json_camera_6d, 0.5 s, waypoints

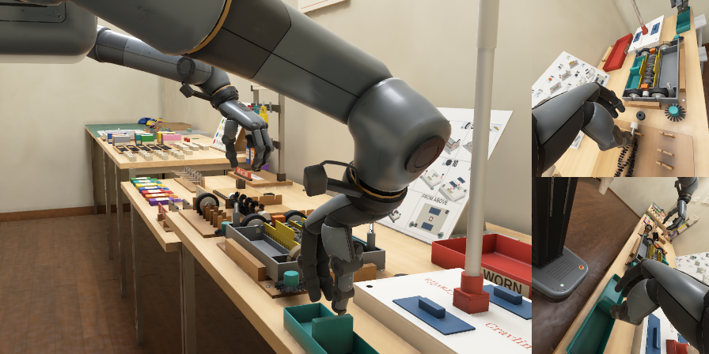R 74 135 626, 1 99 15, -37 -13 92, 25, tips 17 26 123, 25 68 124, 6 68 125, -13 40 66. L -44 -33 1173, 0 99 16, -90 -7 44, 38, tips 17 -20 123, 26 -74 124, 6 -74 124, -13 -40 67. Base. Camera 1130, 0 -99 -16
{"right": {"position": [0.074, 0.135, 0.626], "rotation": [-0.930, 0.063, -0.363, -0.368, -0.134, 0.920], "gripper": 0.025, "thumb": [0.017, 0.026, 0.123], "index": [0.025, 0.068, 0.124], "middle": [0.006, 0.068, 0.125], "ring": [-0.013, 0.040, 0.066]}, "left": {"position": [-0.044, -0.033, 1.173], "rotation": [-0.446, 0.144, -0.883, -0.895, -0.074, 0.440], "gripper": 0.038, "thumb": [0.017, -0.020, 0.123], "index": [0.026, -0.074, 0.124], "middle": [0.006, -0.074, 0.124], "ring": [-0.013, -0.040, 0.067]}, "base": [0.000, 0.000, 0.000]}

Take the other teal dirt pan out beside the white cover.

{"right": {"position": [0.083, 0.075, 0.706], "rotation": [-0.930, 0.062, -0.363, -0.368, -0.135, 0.920], "gripper": 0.025, "thumb": [0.017, 0.026, 0.123], "index": [0.025, 0.068, 0.124], "middle": [0.006, 0.068, 0.125], "ring": [-0.013, 0.040, 0.066]}, "left": {"position": [-0.044, -0.033, 1.173], "rotation": [-0.446, 0.144, -0.883, -0.895, -0.073, 0.440], "gripper": 0.038, "thumb": [0.017, -0.020, 0.123], "index": [0.026, -0.075, 0.124], "middle": [0.006, -0.074, 0.124], "ring": [-0.013, -0.040, 0.067]}, "base": [0.000, 0.000, 0.000]}
